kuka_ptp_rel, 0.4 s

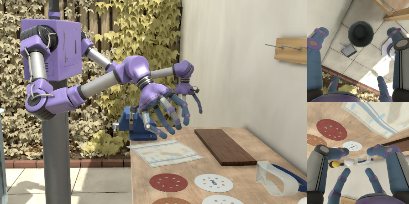R joints 23 42 97 55 -98 9, 699 -569 1031, 59 -27 -76, 78 45 44, 73, tips 0 -46 179, 47 0 179, 0 47 179, -47 0 179. L joints 49 0 55 47 -131 137, 737 258 892, 0 0 -100, 0 -100 0, 195, tips 0 110 179, 110 0 179, 0 -110 179, -110 0 179. Camera 717 -1598 1354, -9 97 -22, 99 10 3

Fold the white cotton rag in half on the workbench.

R: PTP_REL {A1 2.19, A2 1.83, A3 -3.91, A4 24.08, A5 -21.77, A6 4.73}
R: GRIP(73.5)
